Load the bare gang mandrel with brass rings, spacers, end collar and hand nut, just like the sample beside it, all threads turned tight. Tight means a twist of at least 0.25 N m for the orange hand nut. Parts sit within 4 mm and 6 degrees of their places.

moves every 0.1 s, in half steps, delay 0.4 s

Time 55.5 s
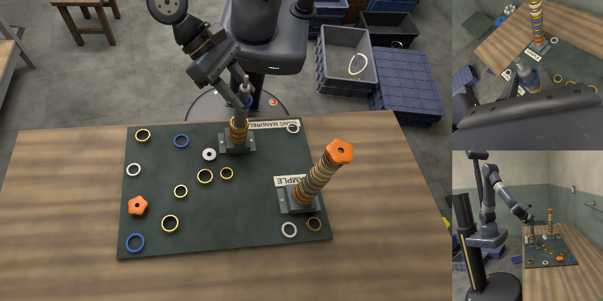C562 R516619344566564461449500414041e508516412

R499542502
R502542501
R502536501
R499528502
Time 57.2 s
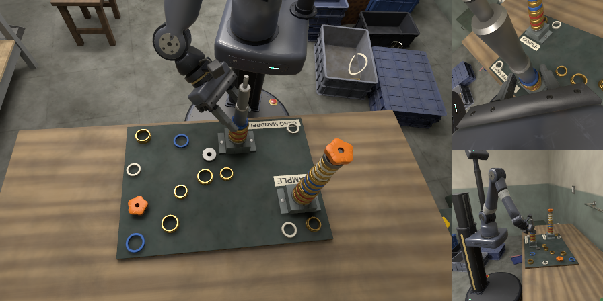C562 R514636345566564461449500414054e499523400

R447530427500512500500
R470544418500512500500
R487552415499512502500
R497554421497510501500
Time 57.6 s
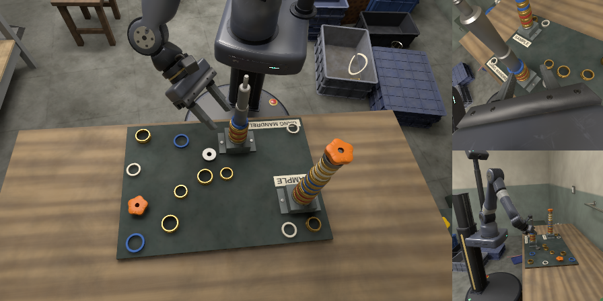C562 R501634342565564459446500416054e495524401

R501550443
R501546465500504500500
R501532484
R501518496
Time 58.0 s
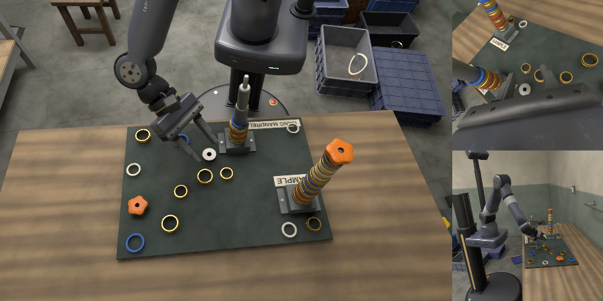C562 R495646322561564454439500421054e488537387

R500506500
R501502503
hold
hold
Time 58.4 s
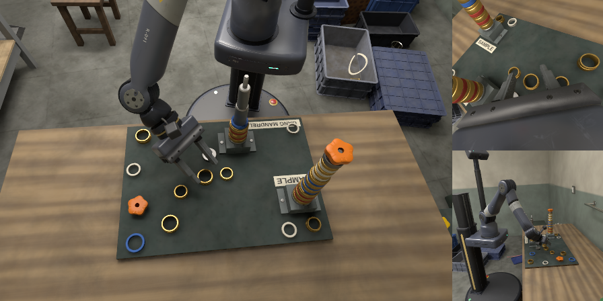C562 R495653317560564453438501422054e486543381

R502514501
R502530504
R501536503
R501534503
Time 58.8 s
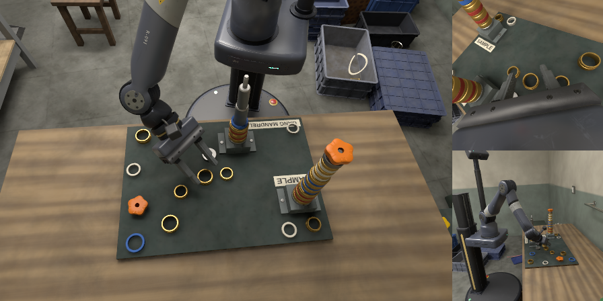C562 R495654317560564453438501422054e486544381

R501524503
R501512503
R500504500
hold
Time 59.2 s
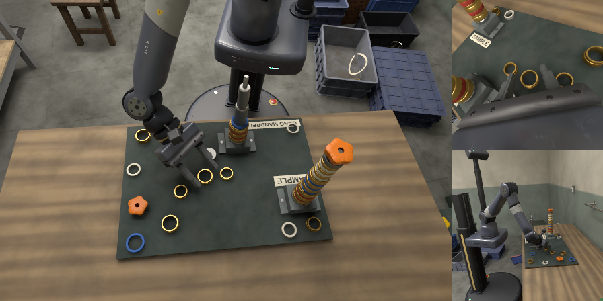C562 R495661318560564453438501422054e483548378

hold
R501498503500500500477
hold
hold
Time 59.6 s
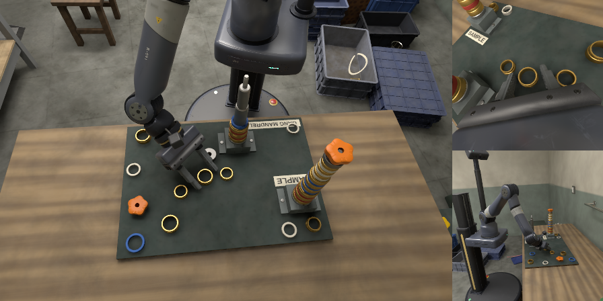C562 R495663317560564452438500422054e483550377

hold
hold
hold
R501488503
R501476506
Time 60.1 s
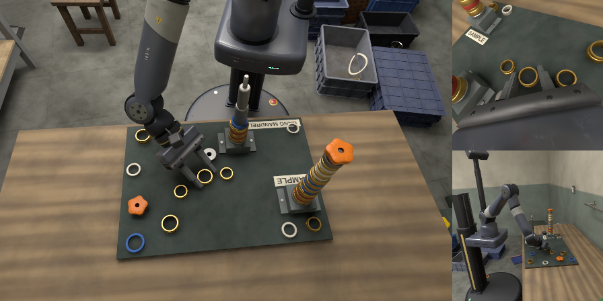C562 R495663318560564452438501422041e483550377

R502452511
R503428517
R504410527499498502500
R505404532500494500500
R506402538500494500500
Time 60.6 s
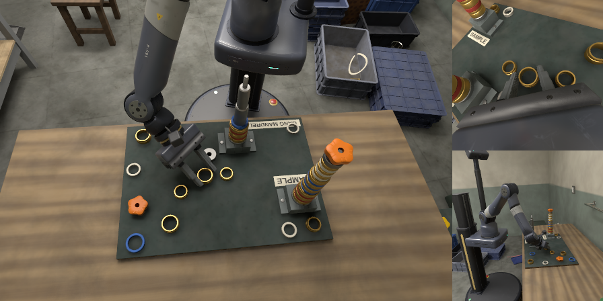C562 R495659318560564453438501422041e484546380

R507404540500494500500
R509406542500492500500
R510404543501492498500
R512404544501492498500
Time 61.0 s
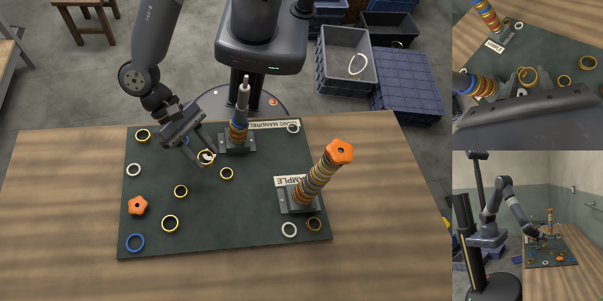C562 R496640324561565454439500420041e492531393

R512406544498492499500
R516406541498492499500
R523406541501494498500
R538416537501494498500
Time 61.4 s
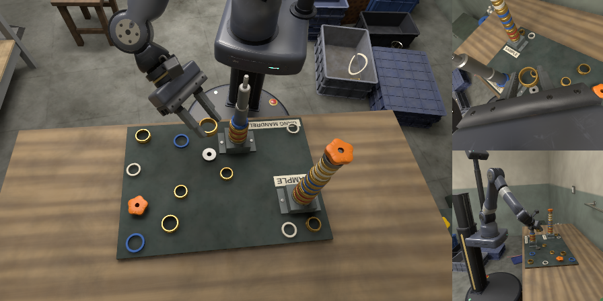C562 R498619333563565457443500418041e501520407

R553432532
R556466520
R549494509500498500500
R530510498
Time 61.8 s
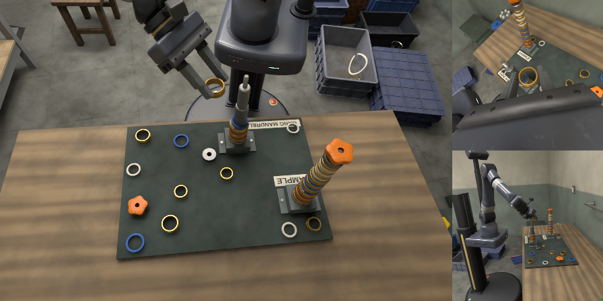C562 R503598342565564460447500415041e512513421

R514512497
hold
R500500500
hold
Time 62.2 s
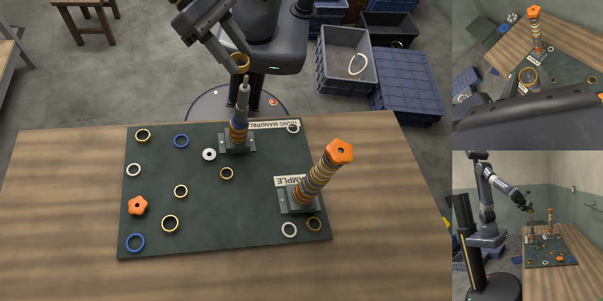C562 R514593346566565461449500414041e518511427

hold
R504520498
R508544496
R506566494
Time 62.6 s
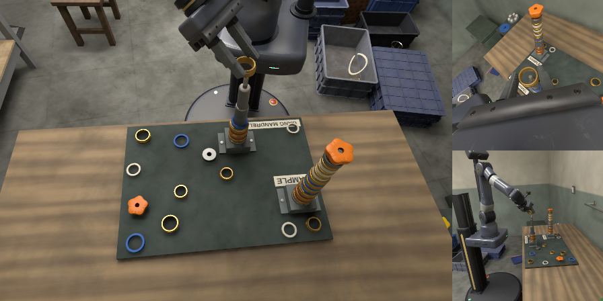C562 R515594345566564461449500414041e518511426

R501578498
R500576500
R499566502
R499554502
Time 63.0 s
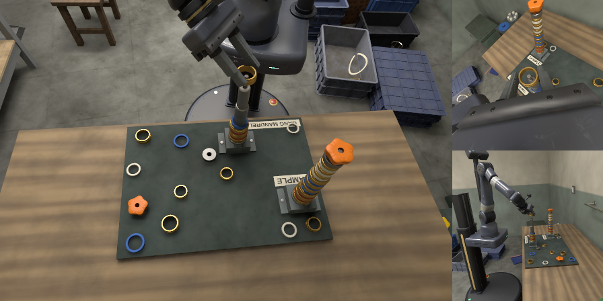C562 R516603344566564461449500414041e515513422

R499544502
R501538503
R501538503
R500542500
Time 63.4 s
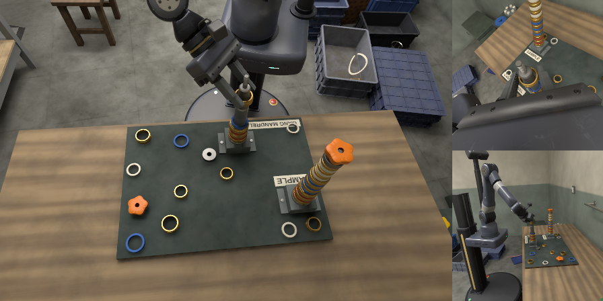C562 R516618344566564461449500414041e509516413

R500544500
R499540502
R499532502
R499520502
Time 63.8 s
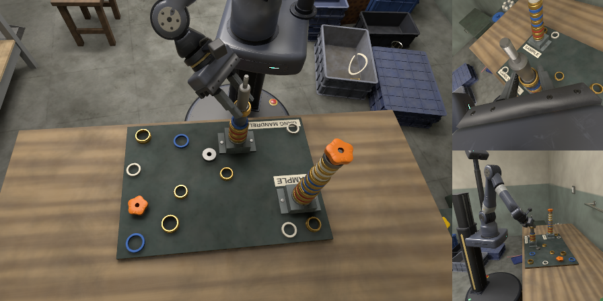C562 R516626344566564461449500414041e506518408

R500512500500500500513
hold
hold
R501500503
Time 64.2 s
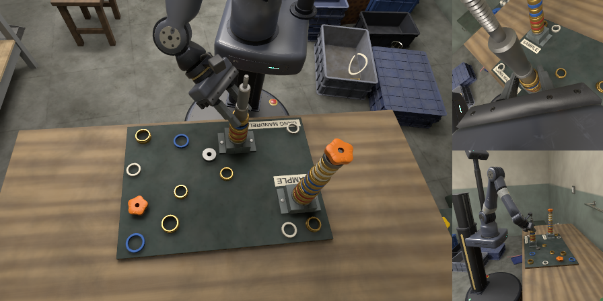C562 R516634344566564461449500414041e501522402

hold
hold
hold
R493496503
R485492509
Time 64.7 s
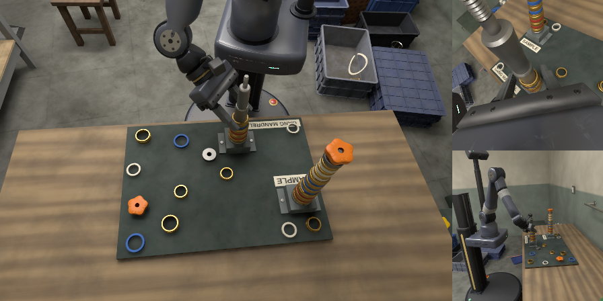C562 R516635344566564461449500414054e501523401

R464488515
R443488518
R423500512500504500500
R410516503500510500500
R409532493500520500500
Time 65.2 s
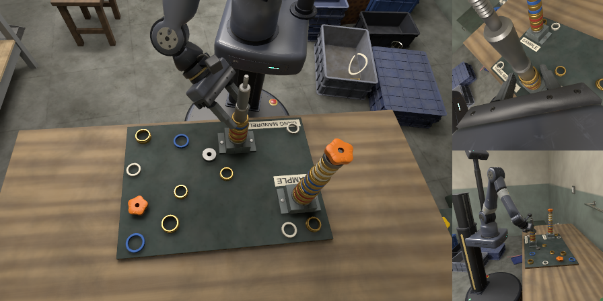C562 R514634345566564461449500414054e500522402

R412544488500530500500
R422554487500536500500
R433560489499534502500
R454556494501524503500
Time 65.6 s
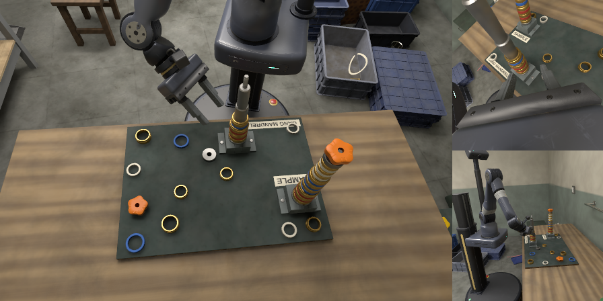C562 R496635347564564457444500417054e492525403

R475546498501514503500
R490530501500508500500
R497516501
R500508500
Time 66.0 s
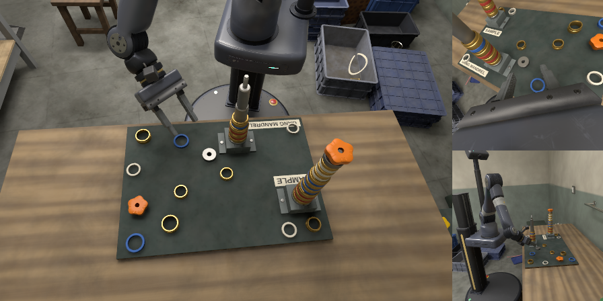C562 R479649344551564443425500434054e478535400

hold
hold
R502498501
hold
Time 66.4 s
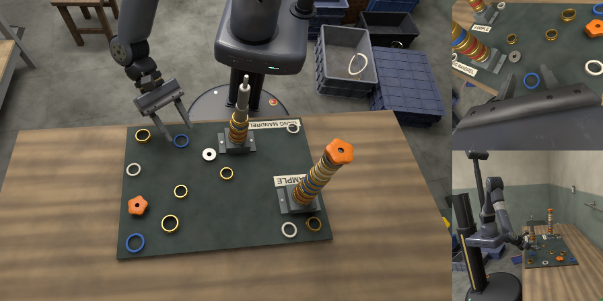C562 R478654344549564441423501437054e475538399

hold
R503514499
R503530499
R503536499
R502534501
R502524501
R500512500
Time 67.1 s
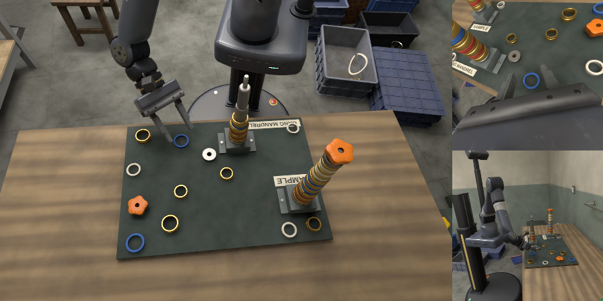C562 R478656344549564441423500437054e473540397

R500504500
hold
hold
R501500503499500502476
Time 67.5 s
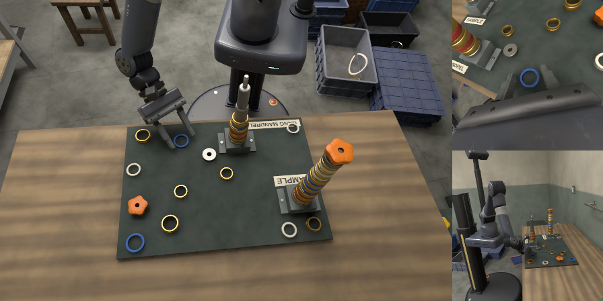C562 R478662344549564441423501437054e471544395

hold
R500498500500500500500
hold
hold
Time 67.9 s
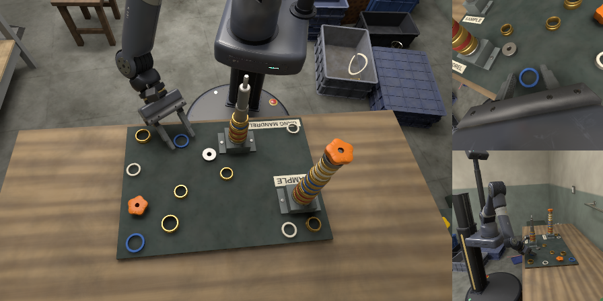C562 R478663344549564441423500437054e471544395

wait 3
R502490501
R503476502
R509452504
R517432504
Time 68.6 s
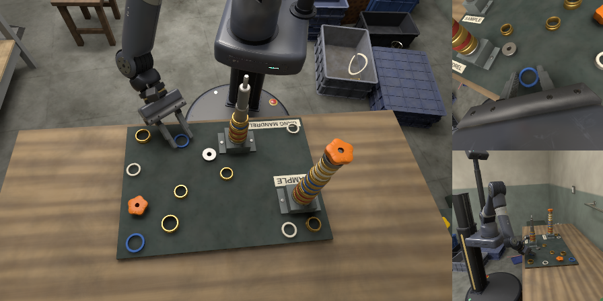C562 R478663344548564441423500437041e471544395

R524416504500494500500
R530406505500490500500
R536402507500486500500
R541402507500480500500
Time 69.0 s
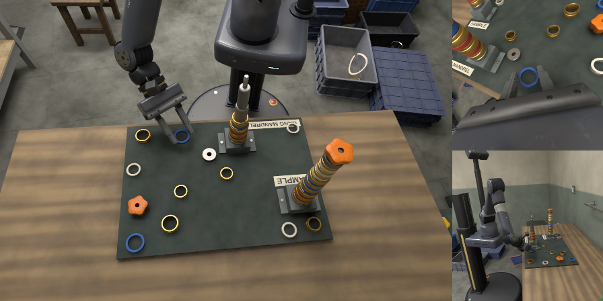C562 R480653344548564441422500437041e476537399

R541404507501478498500
R539406506499480497500
R541404507498480499500
R541404507500478500500
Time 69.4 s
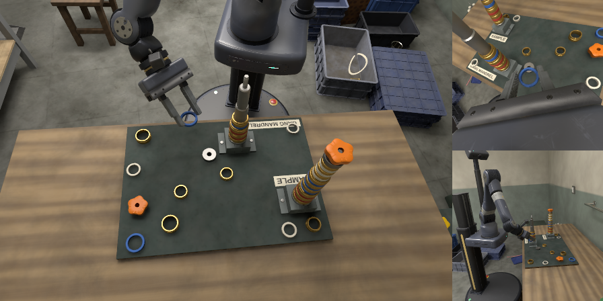C562 R487632345554565446430499429041e491523408

R543404507501480498500
R543410507499484497500
R551418502498490499500
R559432498
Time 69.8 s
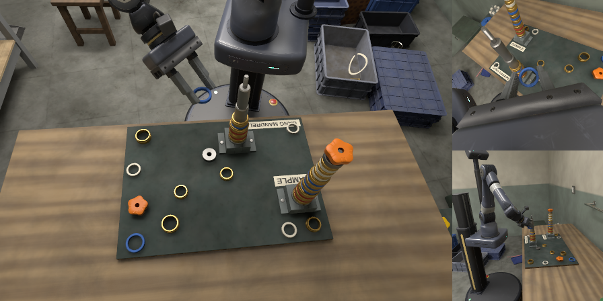C562 R495614347561565454440500420041e501517414

R558462492
R547496487
R528512490
R513512494
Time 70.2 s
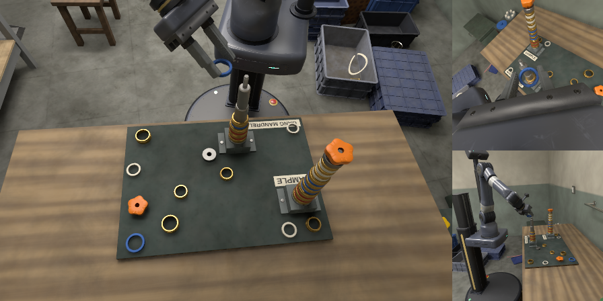C562 R506595347565565461448500414041e513513423

R504506498
hold
hold
R503516499
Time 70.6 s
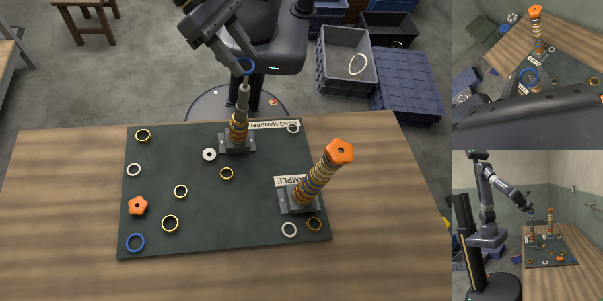C562 R515594345566564461449500414041e518511427

R507536497
R507558497
R503572499
R500574500
R498566499500498500500
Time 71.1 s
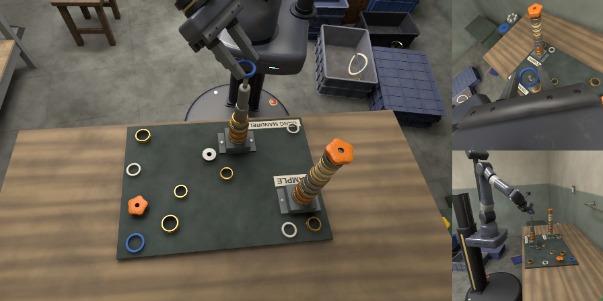C562 R515597345566564461448500414041e517512425

R500556500
R499546502
R499538502
R499534502
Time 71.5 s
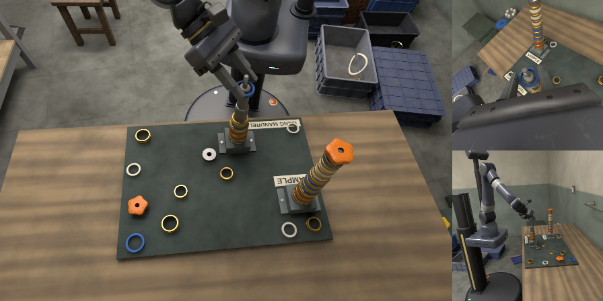C562 R516612344566564461449500414041e511515415

R500534500
R500536500
R501534503
R501528503
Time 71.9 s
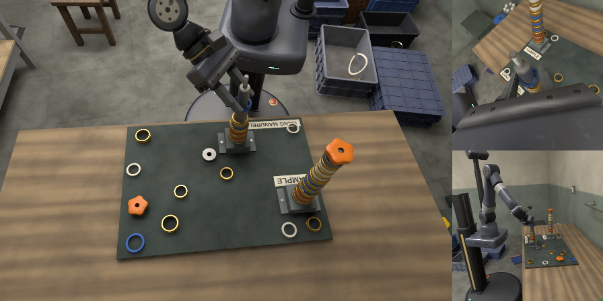C562 R516622344566564461449500414041e506518409

R499518502
R499510502500500500513
hold
R500500500
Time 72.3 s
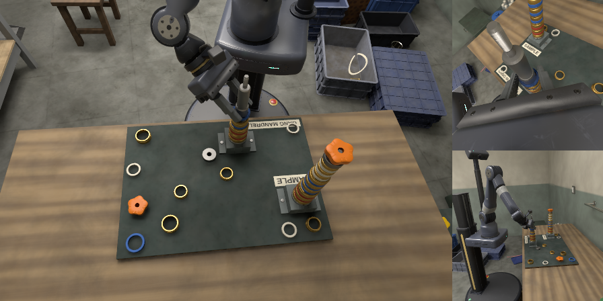C562 R516629344566564461449500414041e503520404

hold
hold
hold
R491494506
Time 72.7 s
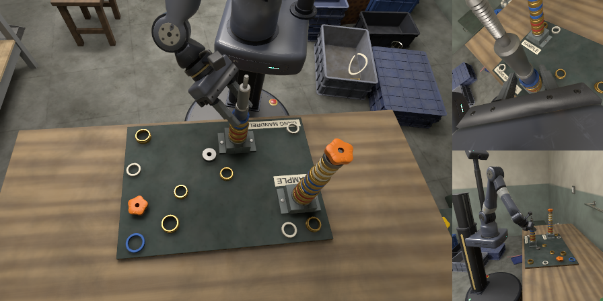C562 R516631344566564461449500414054e502521403

R477490509
R452486504
R428488493500504500500
R415500466500514500500
R415514440500526500500
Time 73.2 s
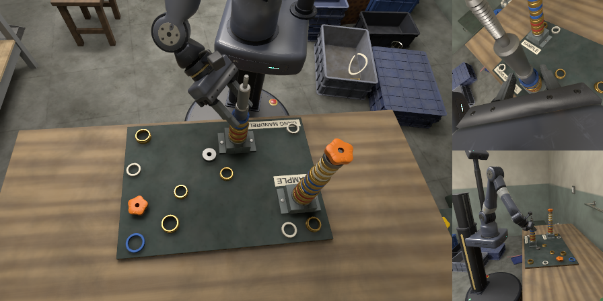C562 R515631345566564461449500414054e502521404

R428522417500540500500
R441524404499550502500
R453526397499554502500
R459526394499554502500
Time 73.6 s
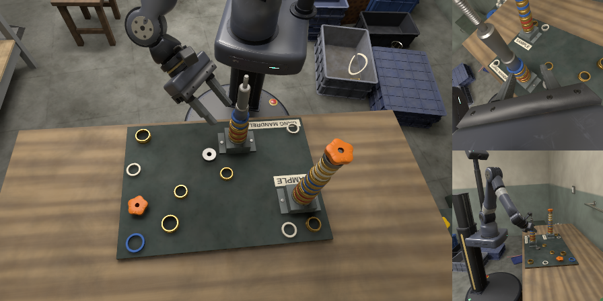C562 R499630340563564456443500418054e494525402

R464528395499554502500
R466534394498556499500
R466540399498554499500
R466544406499550502500
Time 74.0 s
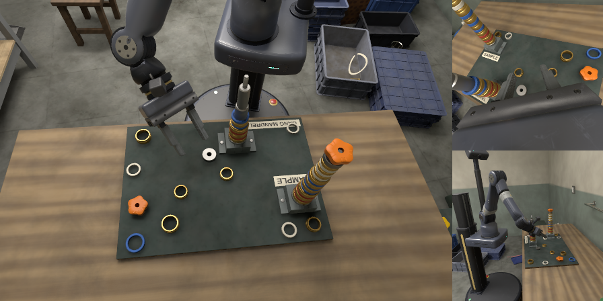C562 R486636319544564437418500443054e492530394

R476546431499536502500
R485544457500522500500
R492534476
R498520492499504502500
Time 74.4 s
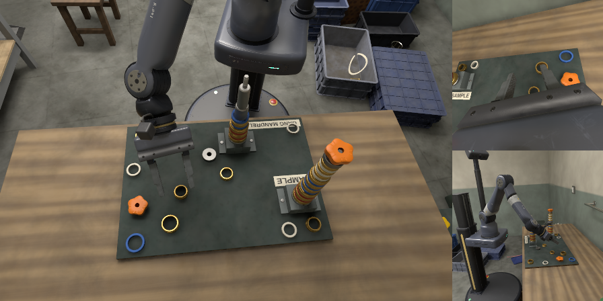C562 R478644296516564425402501480054e494539381

R500508500
hold
hold
hold
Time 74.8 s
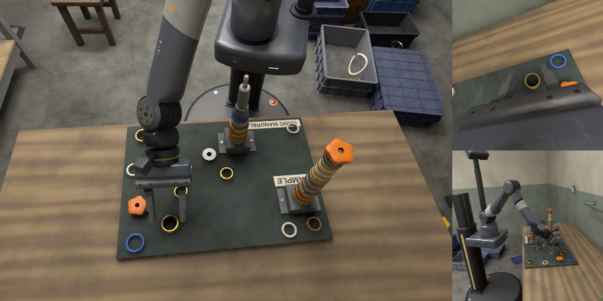C562 R474653287505565424400501493054e494545375

hold
R499514502
R499532502
R499540502
R500536500
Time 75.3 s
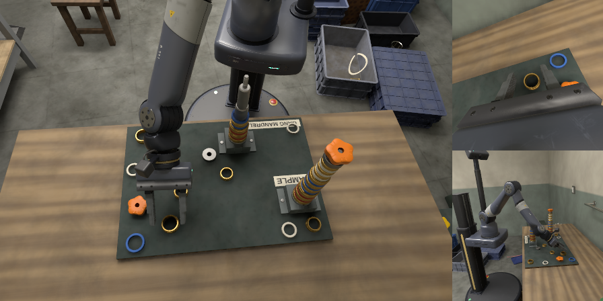C562 R474654287504564424400500494054e494546374

R500524500
R501512503
R501504503
hold
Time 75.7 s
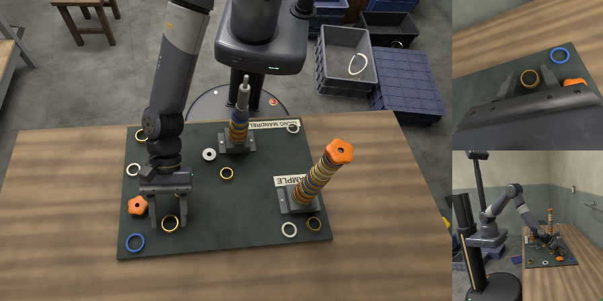C562 R474661287504564424400500494054e492550372

hold
R501498503500500500476
hold
hold
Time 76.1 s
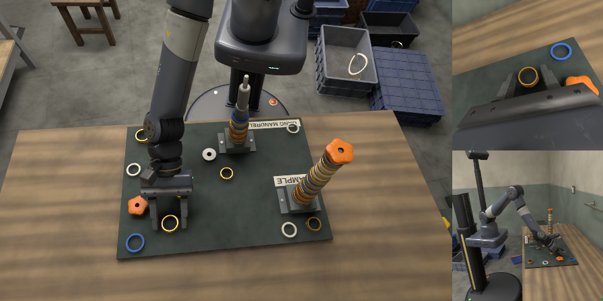C562 R474663287504564424400500494054e491552370

hold
hold
hold
R502488501
R505472503
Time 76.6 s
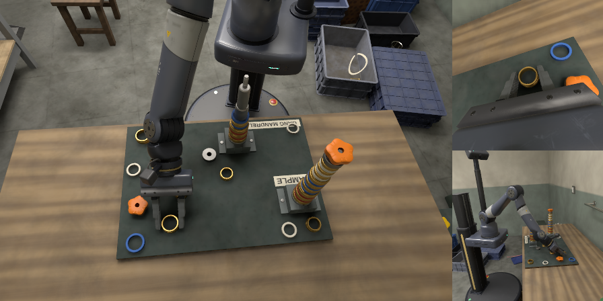C562 R474663287504564424400500494041e491552370

R512446510
R521420516
R529406521499500502500
R536404526498502503500
R535406537501514503500
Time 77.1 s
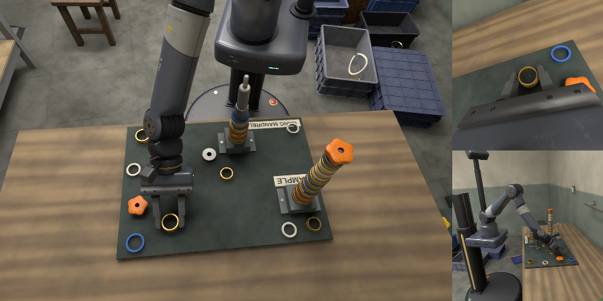C562 R475658288504564424400500494041e493548373

R533410548507528504500
R530414556509538504500
R530416560507546504500
R533414560504546505500
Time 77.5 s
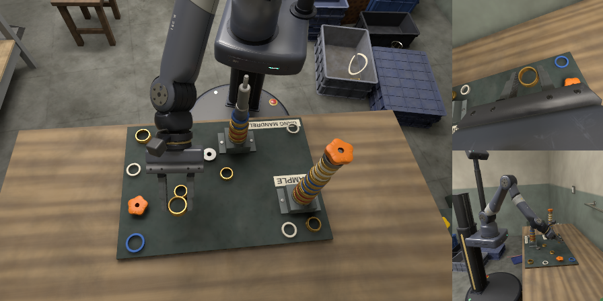C562 R482637294500564423400498499041e503531385

R535412559501546503500
R536414557497544501500
R539416557493544500500
R540420562491544499500
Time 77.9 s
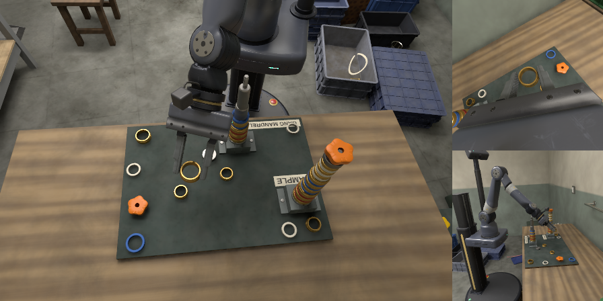C562 R489618306475568431405494529041e518518404

R543426569492544497500
R545438577493544496500
R546450583495540497500
R551466586498528496500
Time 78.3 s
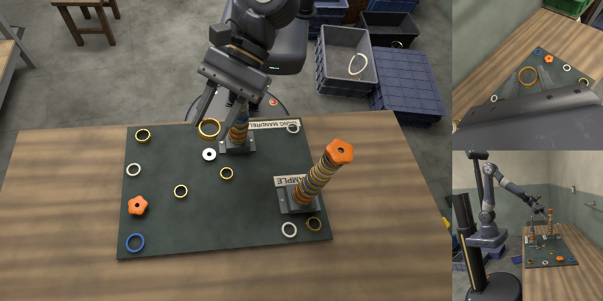C562 R498600319453565440419496559041e527512422

R554486581
R538514559
R516534534
R501534513
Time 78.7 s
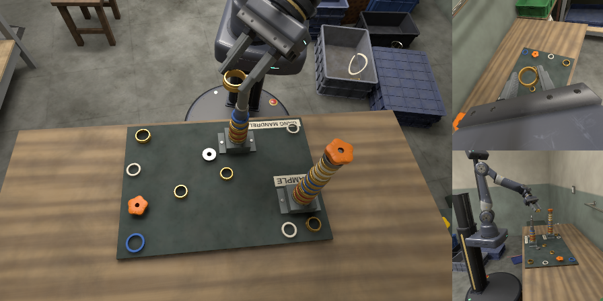C562 R509589336440564452438500579041e527510437

R496522502
R496510499
hold
R498500499
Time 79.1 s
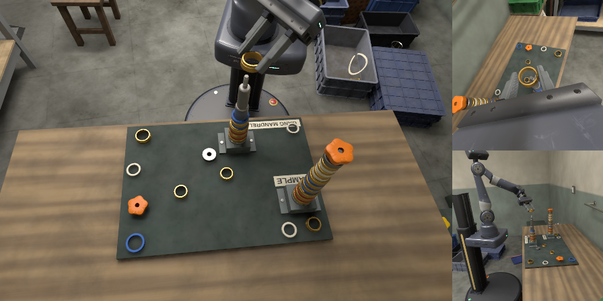C562 R514594345439564453439500579041e526510440

hold
hold
hold
R497520498
R492542495
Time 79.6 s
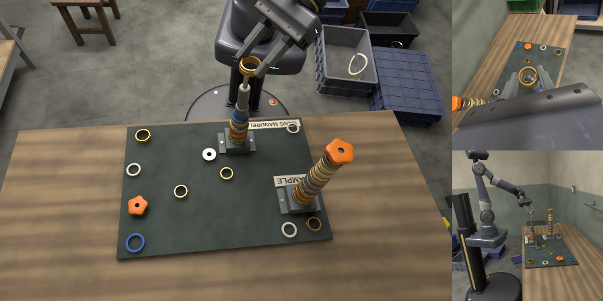C562 R513595345439565454439500579041e527510439

R493564493
R498576496
R498576499
R499566502
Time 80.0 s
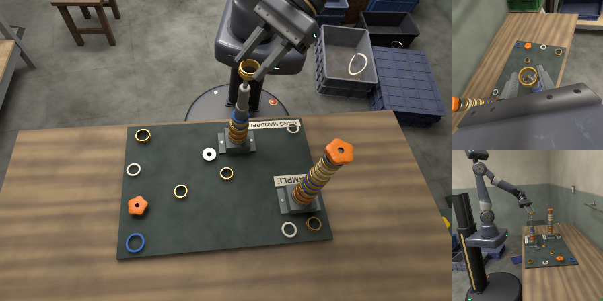C562 R513600344439565454439500579041e528510436

R499554502
R500544500
R500538500
R499536502
